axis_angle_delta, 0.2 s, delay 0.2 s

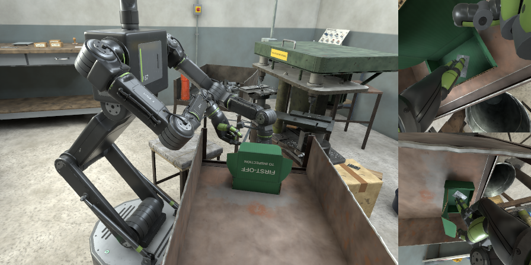R 435 74 806, 95 -26 -19, -8 37 -92, 16, tips 15 25 124, 15 69 126, 6 43 74, -10 40 66, -21 39 60. L 507 169 659, -15 51 -85, -28 80 53, 30, tips 55 -104 75, 26 -143 97, 4 -154 102, -17 -145 98, -40 -123 85. Base. Camera 597 -857 1253, -31 86 -41, 94 34 2

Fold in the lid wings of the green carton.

right position: -0.3 0.8 4.0; rotation: 0.60 0.49 -0.64 14.8; gripper: 1.6; thumb: 0.0 0.0 0.0; index: 0.0 0.0 0.0; middle: 0.0 0.0 0.0; ring: 0.0 0.0 -0.1; little: 0.0 0.0 0.0
left position: -0.2 0.3 -0.5; rotation: 0.88 0.47 0.10 2.4; gripper: 2.7; thumb: 0.0 0.0 0.0; index: 0.0 0.0 0.0; middle: -0.1 0.5 0.6; ring: 0.0 0.0 0.0; little: 0.0 0.0 0.0
